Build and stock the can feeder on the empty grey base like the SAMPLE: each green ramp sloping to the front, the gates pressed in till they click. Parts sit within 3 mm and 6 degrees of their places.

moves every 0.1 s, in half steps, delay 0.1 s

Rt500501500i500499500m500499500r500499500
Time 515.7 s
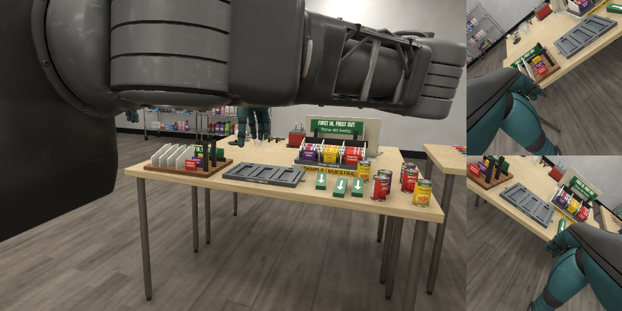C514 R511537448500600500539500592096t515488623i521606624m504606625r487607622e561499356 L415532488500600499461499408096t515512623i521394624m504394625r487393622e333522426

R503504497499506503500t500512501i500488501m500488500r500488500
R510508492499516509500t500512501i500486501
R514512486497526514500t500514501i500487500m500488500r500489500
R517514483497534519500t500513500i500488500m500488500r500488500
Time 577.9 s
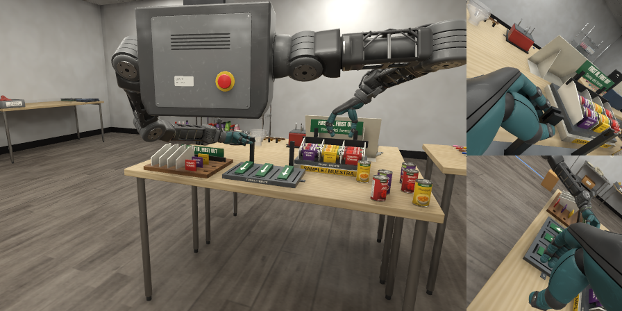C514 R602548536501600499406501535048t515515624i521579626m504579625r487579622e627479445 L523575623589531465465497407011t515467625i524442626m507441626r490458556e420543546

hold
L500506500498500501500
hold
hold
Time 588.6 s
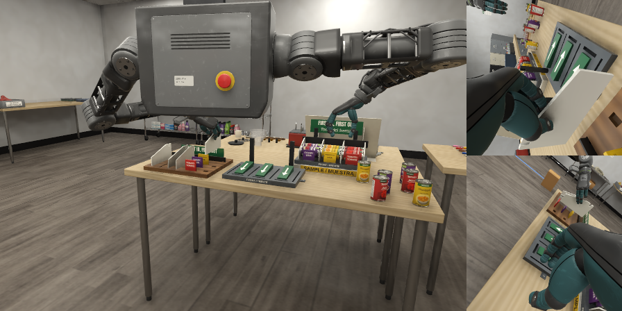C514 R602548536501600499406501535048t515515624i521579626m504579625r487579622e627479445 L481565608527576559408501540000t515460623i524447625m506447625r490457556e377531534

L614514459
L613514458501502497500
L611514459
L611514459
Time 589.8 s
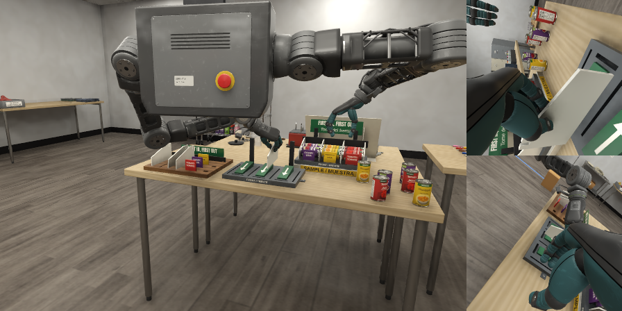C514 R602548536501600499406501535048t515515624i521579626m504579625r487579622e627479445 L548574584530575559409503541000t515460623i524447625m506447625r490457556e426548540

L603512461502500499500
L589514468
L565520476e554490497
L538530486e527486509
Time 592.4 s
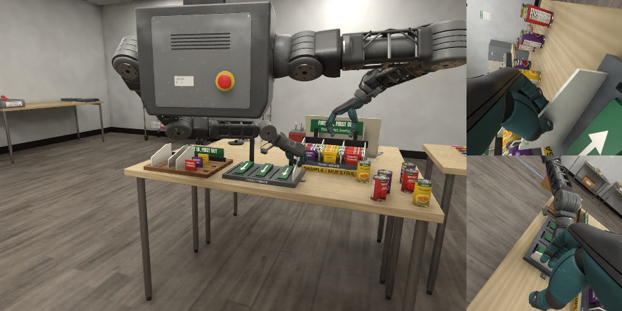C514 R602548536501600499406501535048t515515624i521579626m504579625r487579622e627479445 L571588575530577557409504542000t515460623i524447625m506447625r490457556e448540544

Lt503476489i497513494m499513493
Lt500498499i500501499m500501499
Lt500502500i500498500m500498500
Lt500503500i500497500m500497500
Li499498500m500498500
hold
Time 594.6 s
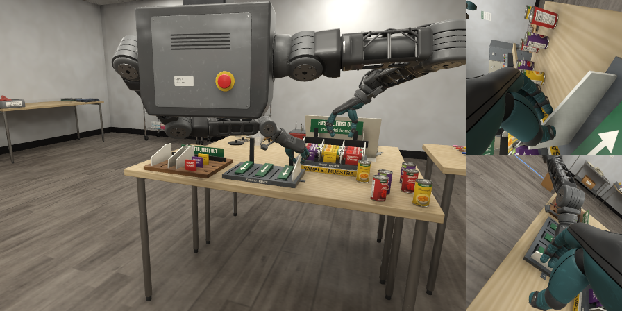C514 R602548536501600499406501535048t515515624i521579626m504579625r487579622e627479445 L571579575530577556409504542019t515470624i524437625m506437625r490460566e445538548

L398478538486500508500
L390492543484500508500
L388500544484500508500
L388504544484498508500
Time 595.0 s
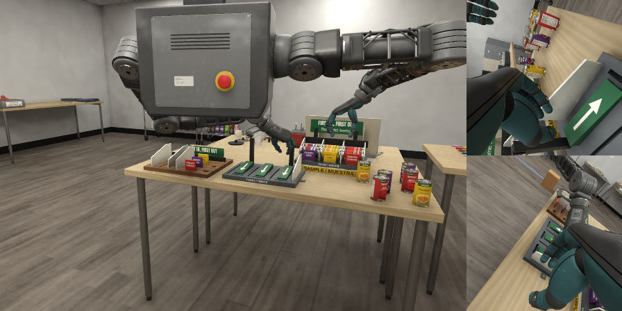C514 R602548536501600499406501535048t515515624i521579626m504579625r487579622e627479445 L554575582526582550409503542020t515471624i524436625m506436625r490460566e432536552

L387502542484498508500
L387502542482500509500
L388502544482500509500
L388502544484500508500
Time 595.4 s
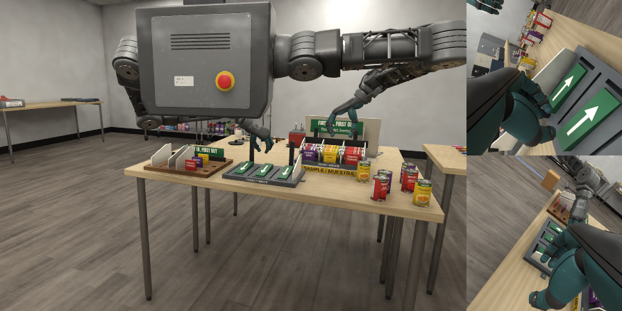C514 R602548536501600499406501535048t515515624i521579626m504579625r487579622e627479445 L531576590521589541409503541020t515471624i524436625m506436625r490460566e415532554

L388504544484498508500
L387504542485500510500
L388504544485500510500
L388502544484500508500
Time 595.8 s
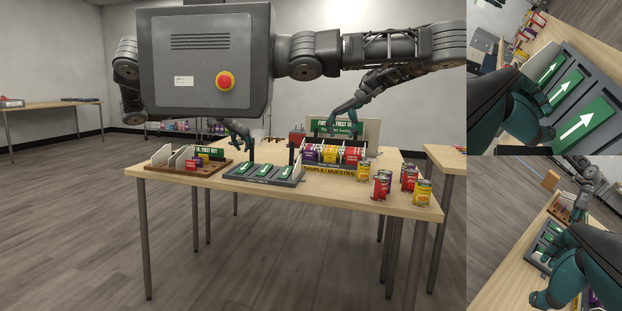C514 R602548536501600499406501535048t515515624i521579626m504579625r487579622e627479445 L506577599515594529409502541020t515471624i524436625m506436625r490460566e399527553

L387502542482498509500e456476494
L387502542485500510500e461474498
L388502544485500510500e468476499
L388504544484500508500e476480499
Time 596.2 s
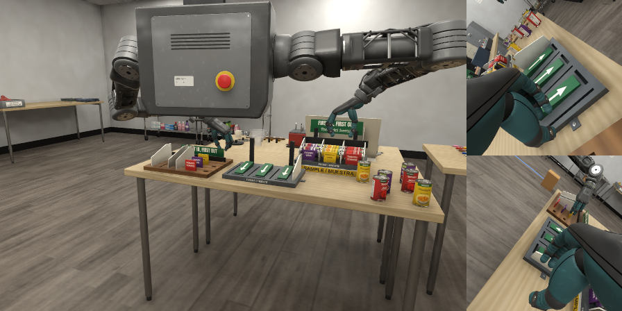C514 R602548536501600499406501535048t515515624i521579626m504579625r487579622e627479445 L486577606510597520408502540020t515471624i524436625m506436625r490460566e392524552

L388502544484498508500
L390502543485498510500
L393504541485500510500
L401504538486500508500
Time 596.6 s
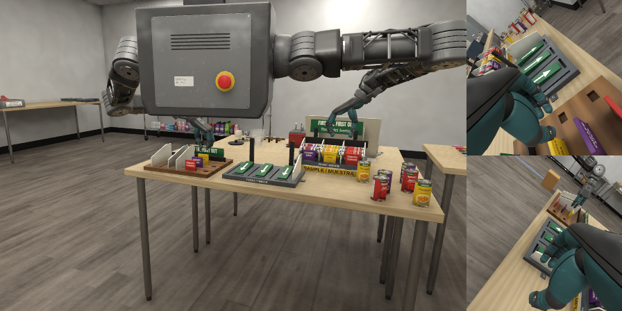C514 R602548536501600499406501535048t515515624i521579626m504579625r487579622e627479445 L463578614505599509408501540020t515471624i524436625m506436625r490460566e388520552

L412502534487500506500
L425502528490500506500
L454502517493500504500
hold
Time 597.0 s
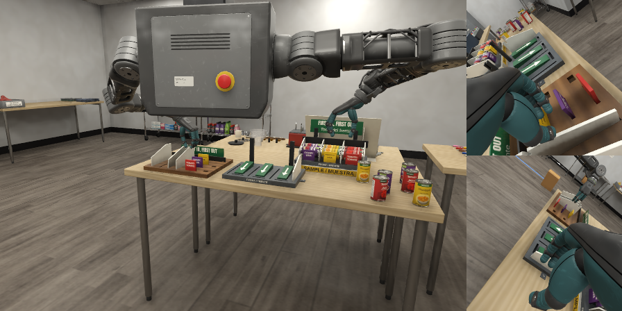C514 R602548536501600499406501535048t515515624i521579626m504579625r487579622e627479445 L443579621500600500408501540020t515471624i524436625m506436625r490460566e390517554

hold
L502500499
hold
L500510500
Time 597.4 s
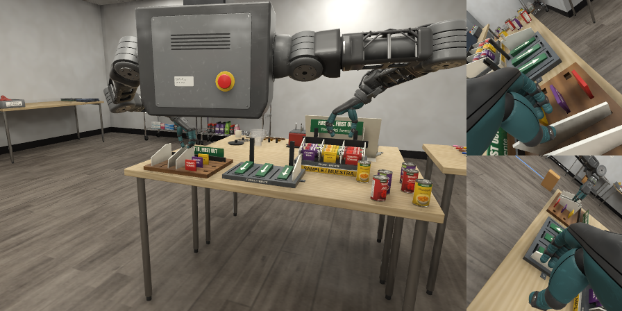C514 R602548536501600499406501535048t515515624i521579626m504579625r487579622e627479445 L443579622500600499408500540020t515471624i524436625m506436625r490460566e390517554

L500530500
L501546497
L501550497
L499538498
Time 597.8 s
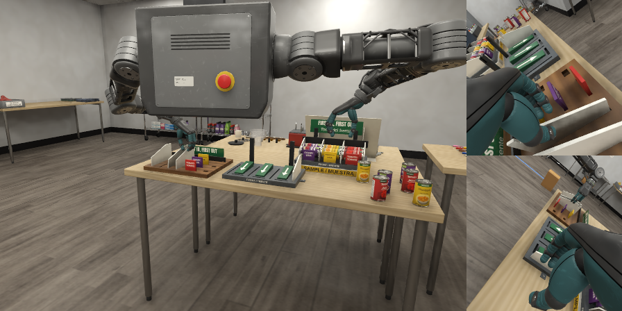C514 R602548536501600499406501535048t515515624i521579626m504579625r487579622e627479445 L443585621500600499408500540020t515471624i524436625m506436625r490460566e392520554

hold
hold
hold
Lt500495500i500505500m500505500
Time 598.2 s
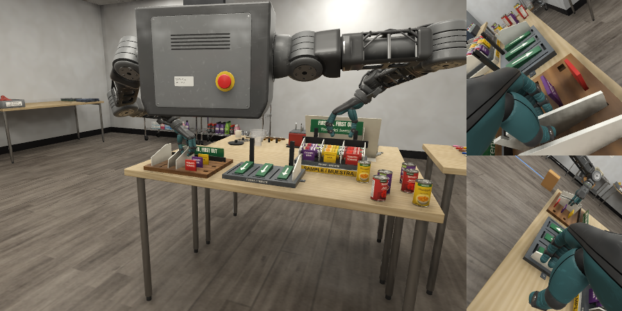C514 R602548536501600499406501535048t515515624i521579626m504579625r487579622e627479445 L443588621500600499408500540020t515471624i524436625m506436625r490460566e393521554

hold
Lt500495500i500505500m500505500
Lt500496500i500505500m500505500
Lt500496500i500505500m500505500
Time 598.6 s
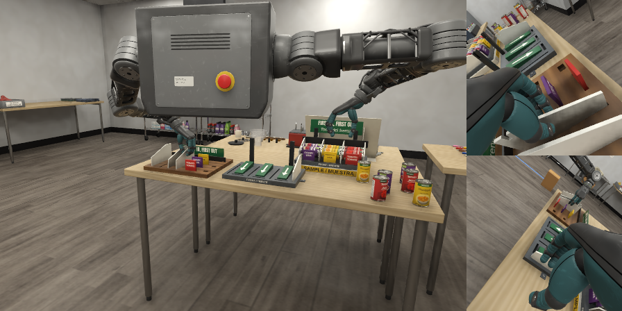C514 R602548536501600499406501535048t515515624i521579626m504579625r487579622e627479445 L443588621500600499408500540009t515465624i524441625m506441625r490460566e393521554

Lt500496500i500505500m500505500
Lt500495500i500505500m500505500
Lt500491497i499504498m500504498
Lt503474488i497511494m499511493r500500498
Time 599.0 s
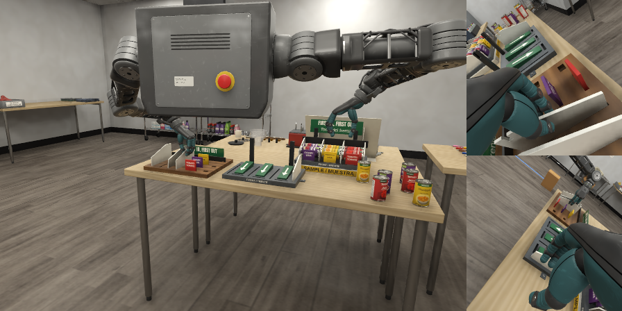C514 R602548536501600499406501535048t515515624i521579626m504579625r487579622e627479445 L443588621500600499408500540002t515463625i525446626m506446626r490460566e393521554

Lt506460476i495518490m498518488r500500497
L501488502t506458474i495521489m498520487r500500497e494488501
L501464502i494522489m498521487r500500497
L499456503r500500497
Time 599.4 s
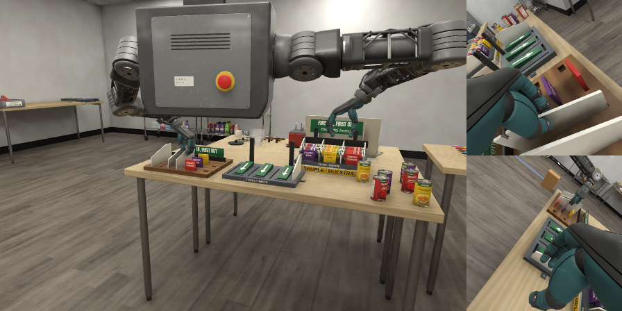C514 R602548536501600499406501535048t515515624i521579626m504579625r487579622e627479445 L443587621500600499408500540000t515459624i523446625m506446625r490460562e392520554

L500472500
Lr500499497
L502500499
hold
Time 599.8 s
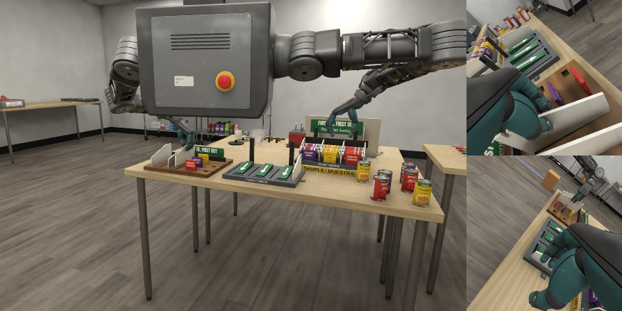C514 R602548536501600499406501535048t515515624i521579626m504579625r487579622e627479445 L443582621500600499408500540000t515460624i525447625m506446625r490459559e390518554

Lm498522486r500499498
hold
L500480500
L500446500t507459474r500499499
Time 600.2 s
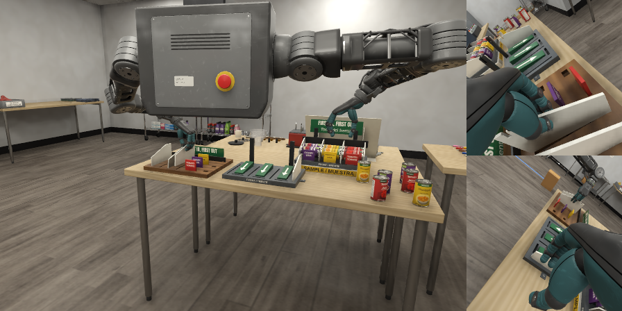C514 R602548536501600499406501535048t515515624i521579626m504579625r487579622e627479445 L443582622500600499408500540000t515460624i525447625m507446625r490458557e390518554

L512418497
L533412489
L564434479
L590470470e511498507
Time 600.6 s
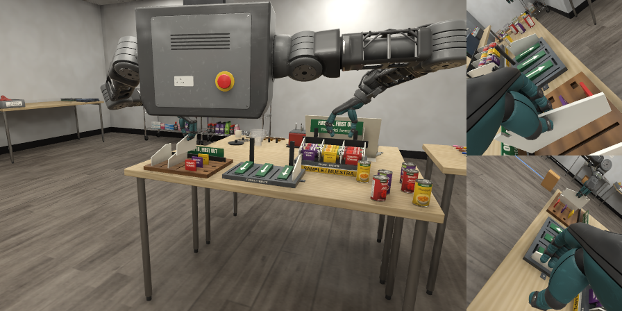C514 R602548536501600499406501535048t515515624i521579626m504579625r487579622e627479445 L447567620500600499408500540000t515460624i525447625m507446625r490457556e388514554

L604500463499500498500e521508508
L609512463500498496500
L609514463
L609514463
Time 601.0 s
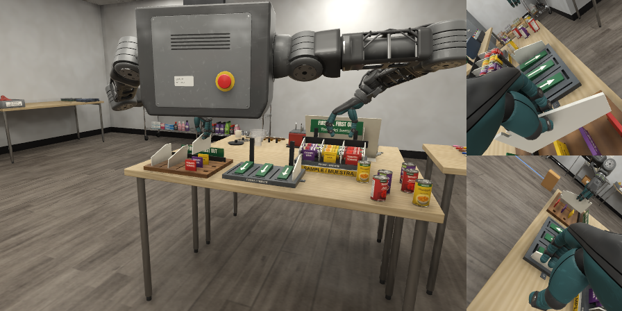C514 R602548536501600499406501535048t515515624i521579626m504579625r487579622e627479445 L470567612501600499408501539000t515460624i525447625m507446625r490457556e393516556

L609512463501500497500
L607514464
L607514464501498497500e552514512
L609512463501498497500e555510513
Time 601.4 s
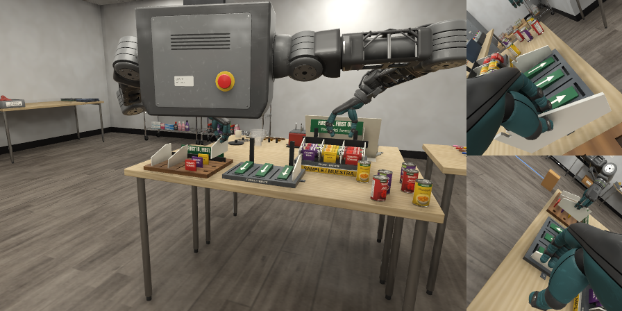C514 R602548536501600499406501535048t515515624i521579626m504579625r487579622e627479445 L489569606502600499408502539000t515460624i525447625m507446625r490457556e400520558

L607510464e559510511
L607512464501500497500e565512509
L609514463501500497500
L609512463
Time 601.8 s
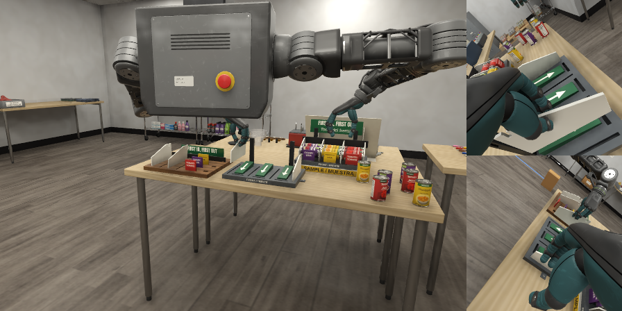C514 R602548536501600499406501535048t515515624i521579626m504579625r487579622e627479445 L510572598503600500408503538000t515460624i525447625m507446625r490457556e413522560

L609512463501498497500
L607512464502498496500
L604514463
L598512465501500497500e578500493
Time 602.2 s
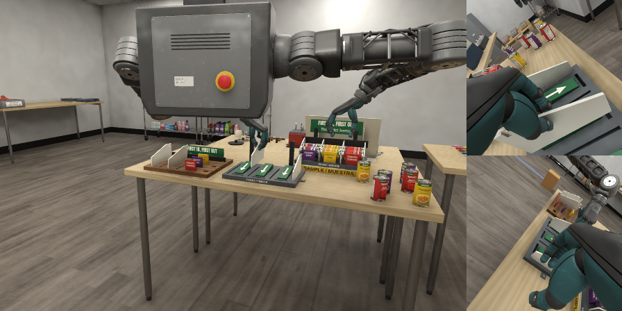C514 R602548536501600499406501535048t515515624i521579626m504579625r487579622e627479445 L535575590505600500407505537000t515460624i525447625m507446625r490457556e432524560

L584514471e567496491
L561520481501500497500
L535530488
L513538494
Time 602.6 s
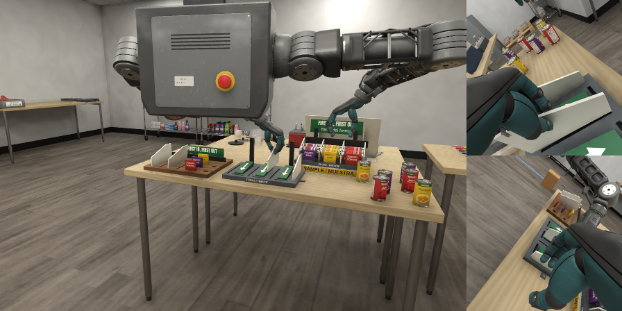C514 R602548536501600499406501535048t515515624i521579626m504579625r487579622e627479445 L548579585506600500407506537000t515460624i525447625m507446625r490457556e444525558

L502532499
L498518501
hold
hold
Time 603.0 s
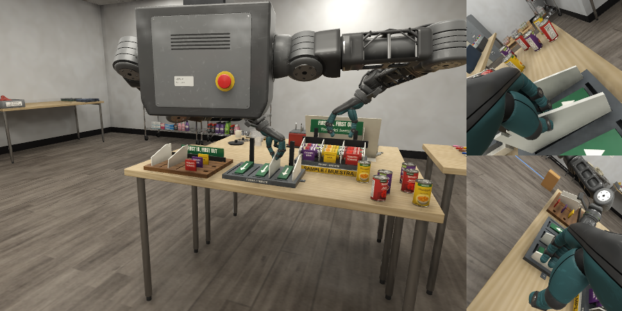C514 R602548536501600499406501535048t515515624i521579626m504579625r487579622e627479445 L548583585507600500407506537000t515460624i525447625m507446625r490457556e445526557

hold
L503500501t508460474i493522488
L504502500
L504502500
L502502499
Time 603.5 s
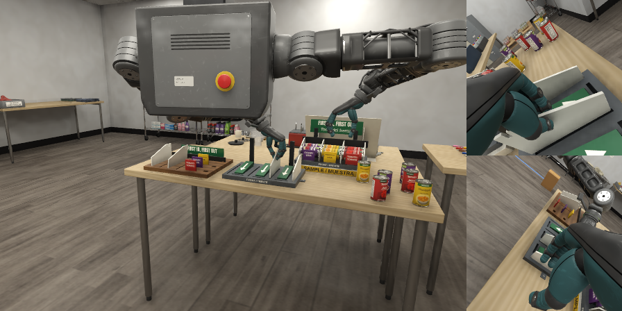C514 R602548536501600499406501535048t515515624i521579626m504579625r487579622e627479445 L549583585507600500407506537000t516460623i524447625m507446625r490457556e445526557

L500506500
L500510500
L499510498
L498508497
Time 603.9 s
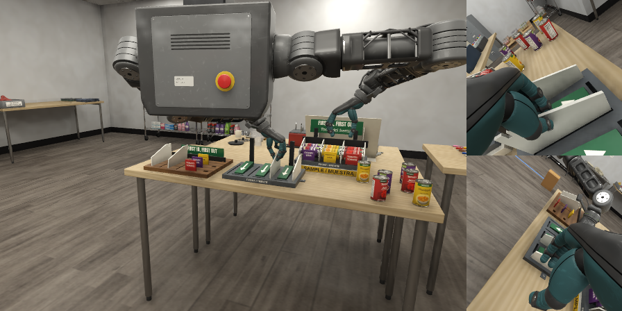C514 R602548536501600499406501535048t515515624i521579626m504579625r487579622e627479445 L549585585507600500407506537000t516460623i524447625m507446625r490457556e446527556

L498508497
L497512499498500501500
L499500498500500500500
hold
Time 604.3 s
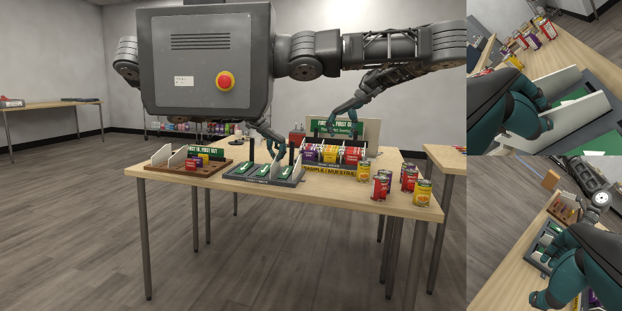C514 R602548536501600499406501535048t515515624i521579626m504579625r487579622e627479445 L549585585507600500407506537000t516460623i524447625m507446625r490457556e446527556

hold
hold
hold
hold
L499494498501500502500
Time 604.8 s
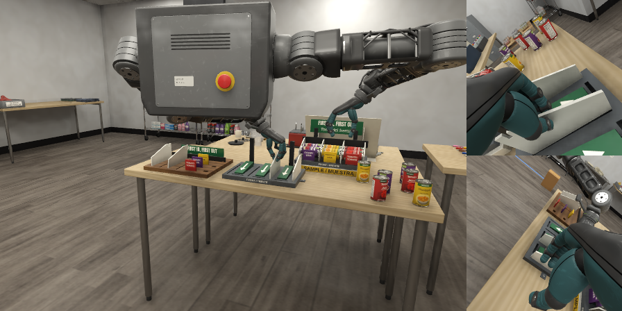C514 R602548536501600499406501535048t515515624i521579626m504579625r487579622e627479445 L549585584507600500407506537000t516460623i524447625m507446625r490457556e446527556

L501488497
L501488497
hold
hold
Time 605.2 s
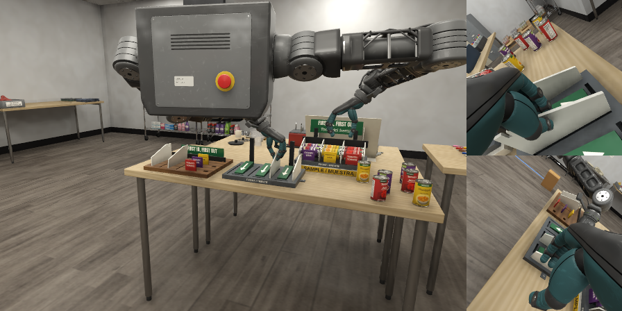C514 R602548536501600499406501535048t515515624i521579626m504579625r487579622e627479445 L549584584506600501407505537000t516460623i524447625m507446625r490457556e445527556

hold
L498498504499502498500
L496498505500502496500
L496498505500502496500t507460476
hold
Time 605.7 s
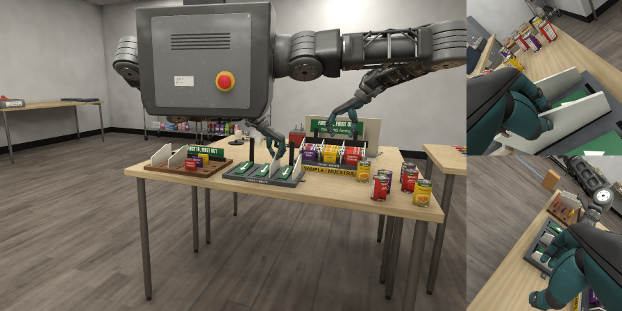C514 R602548536501600499406501535048t515515624i521579626m504579625r487579622e627479445 L548583585507600500408507538000t516460623i524447625m507446625r490457556e445527557

hold
hold
hold
L500502500
L503504501
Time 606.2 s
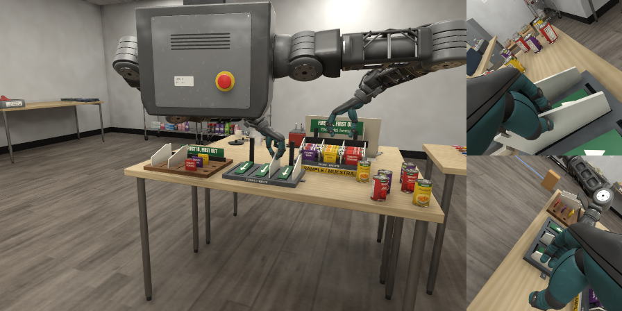C514 R602548536501600499406501535048t515515624i521579626m504579625r487579622e627479445 L548583585508600500408508538000t516460624i524447625m507446625r490457556e444527556

L503508501
L502510499
L498510497
L497508495
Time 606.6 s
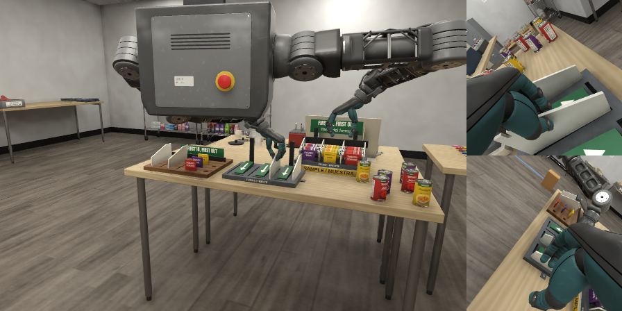C514 R602548536501600499406501535048t515515624i521579626m504579625r487579622e627479445 L548585585508600500408508538000t516460624i524447625m507446625r490457556e445527556

L499508498498500501500
L501510502497500502500
L502512503495500503500
L500512504496500500500
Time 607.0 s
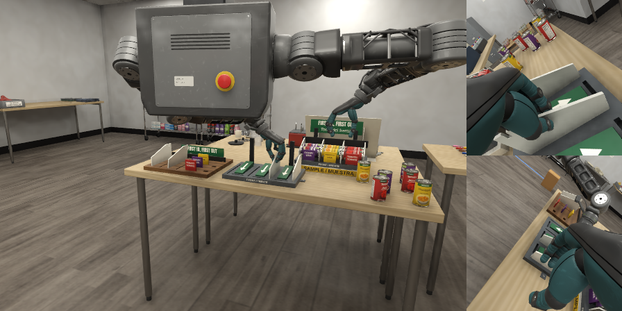C514 R602548536501600499406501535048t515515624i521579626m504579625r487579622e627479445 L548587585507600499408507538000t516460624i524447625m507446625r490457556e446528555

L500510504496500500500
L499508503
L500504500
hold
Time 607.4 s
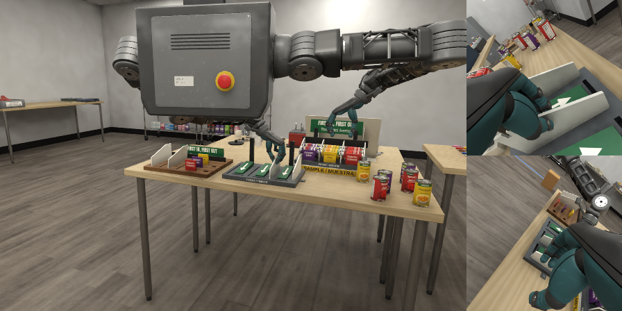C514 R602548536501600499406501535048t515515624i521579626m504579625r487579622e627479445 L549588585507600496408508538000t516460624i524447625m507446625r490457556e448528555

L499500498
hold
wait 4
Lt504476489i496513494m498513492
Lt500498499i500501499m500501499
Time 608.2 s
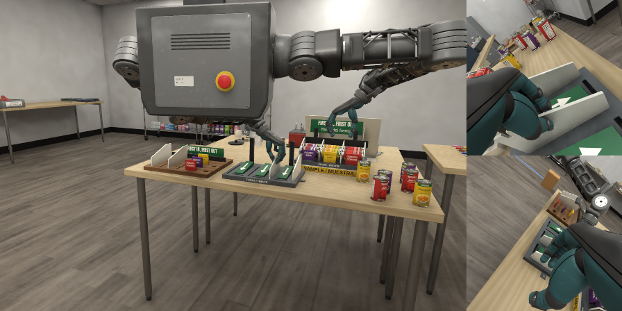C514 R602548536501600499406501535048t515515624i521579626m504579625r487579622e627479445 L548588585507600496408508538000t516460624i524447625m507446625r490457556e448528555

Lt500502500i500498500m501498500
Lt501503500i501496500m502496500
Lm501498500
hold
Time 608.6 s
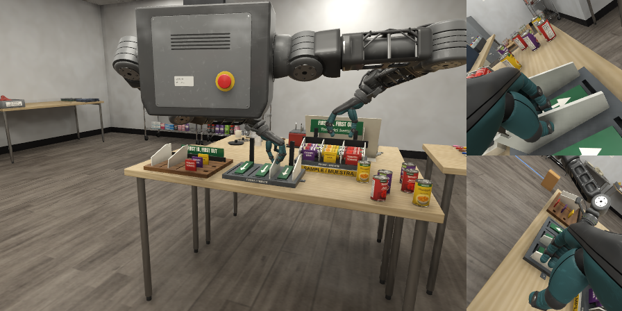C514 R602548536501600499406501535048t515515624i521579626m504579625r487579622e627479445 L548588585507600496408508538005t516463624i524443625m506443625r490457556e448528555

Lm500499500r500501503
Lt500501500i499500500r500502506
Lr500503507
Li499500500r500501505
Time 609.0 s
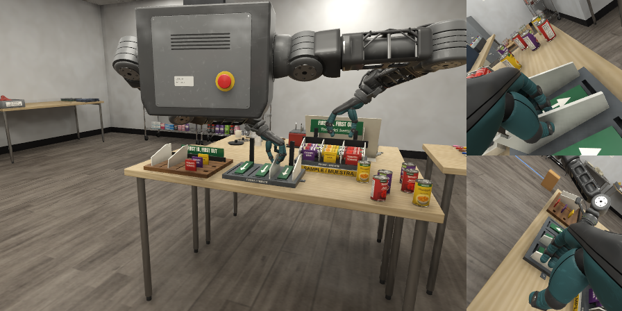C514 R602548536501600499406501535048t515515624i521579626m504579625r487579622e627479445 L548588585507600496408508538007t516464624i524442625m507442625r490459560e448528555

Lt499505500i500494500m500495500r500500504
hold
Lr500500502
hold
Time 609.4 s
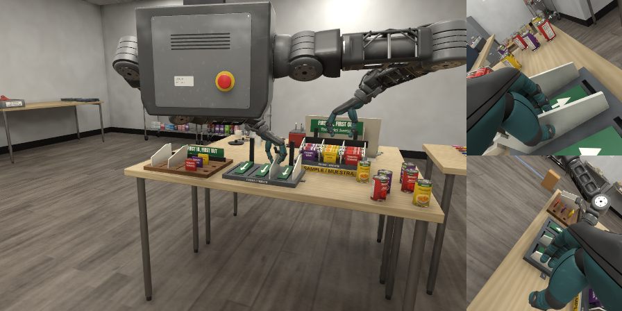C514 R602548536501600499406501535048t515515624i521579626m504579625r487579622e627479445 L548588585507600496408508538016t515469624i524437625m507438625r490459565e448528555

hold
hold
L500462500
L494428501t500501500i500499500m500499500
L465424515
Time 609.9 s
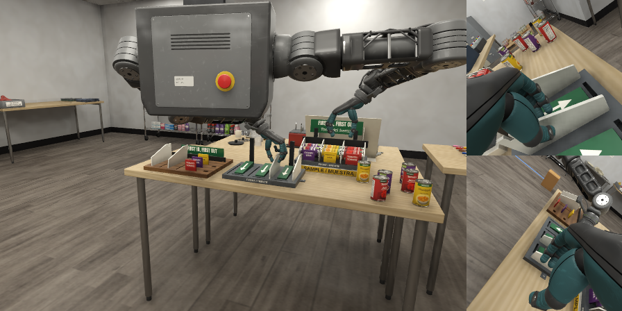C514 R602548535501600499406501535048t515515624i521579626m504579625r487579622e627479445 L548584585507600496408508538018t515469624i524436625m507437625r490460566e447527555

L428452528501500502500m500499500
L399480535
L390496536499500503500e412498510
L388504539499500503500
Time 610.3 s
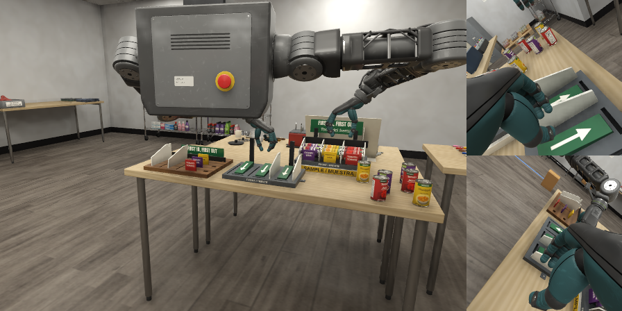C514 R602548536501600499406501535048t515515624i521579626m504579625r487579622e627479445 L534575590506600497408507538019t515470624i524435625m507436625r490460566e435525559

L389504541
L388504539501502502500
L387504538
L388504539499500503500
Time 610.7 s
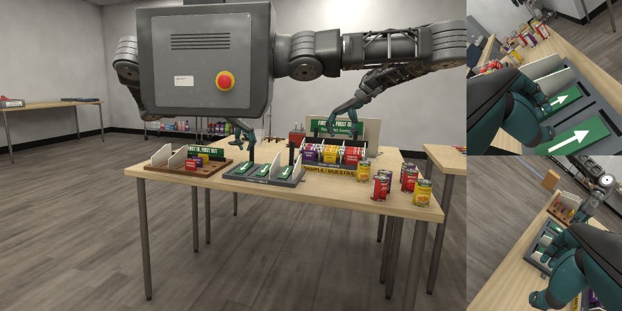C514 R602548536501600499406501535048t515515624i521579626m504579625r487579622e627479445 L511576598505600498408505539019t515470624i524435625m507436625r490460566e418525559

L389504541499500503500e436486493
L389504541500500504500
L388504539
L388504539
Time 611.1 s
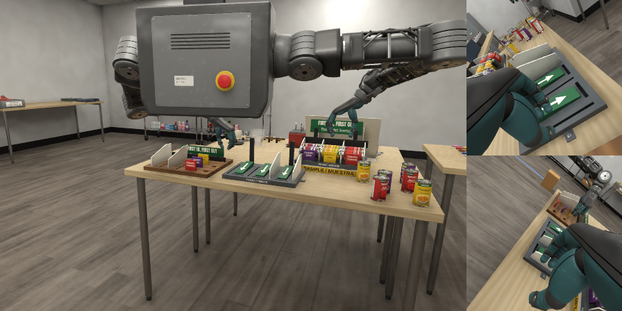C514 R602548536501600499406501535048t515515624i521579626m504579625r487579622e627479445 L486577607503600498408504539019t515470624i524435625m507436625r490460566e402523557

L388504539501500502500
L388504539
L388504539500500504500e464480495
L388504539
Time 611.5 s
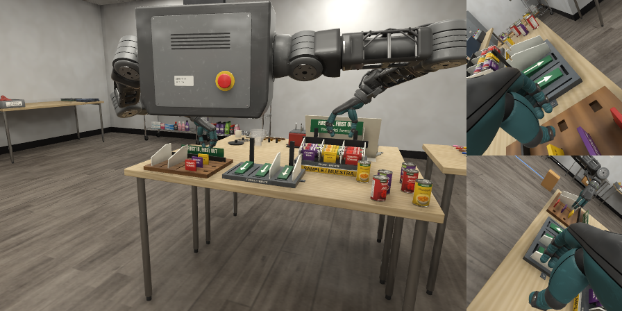C514 R602548536501600499406501535048t515515624i521579626m504579625r487579622e627479445 L466577614503600499408503539019t515470624i524435625m507436625r490460566e396521555

L391502540
L391504537501500502500
L397504536
L407504532502502503500
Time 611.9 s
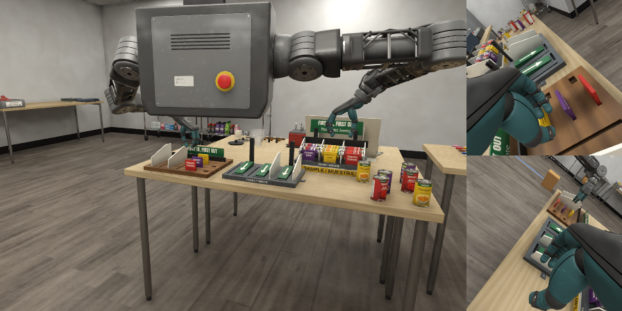C514 R602548536501600499406501535048t515515624i521579626m504579625r487579622e627479445 L444578622501600499408502539019t515470624i524435625m507436625r490460566e391518554

L425502528
L456502516
hold
L500500500
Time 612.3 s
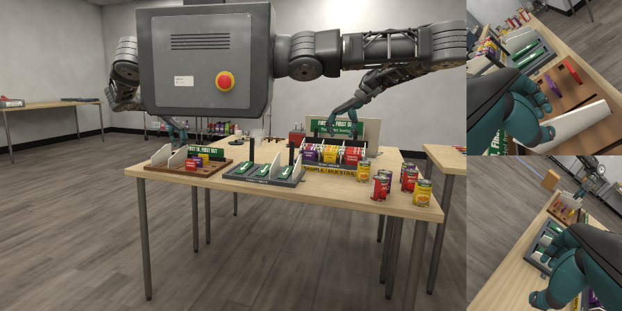C514 R602548536501600499406501535048t515515624i521579626m504579625r487579622e627479445 L432579626500600499408501540019t515470624i524435625m507436625r490460566e391516555

hold
hold
L506504499503498508500
L511512495505498516500
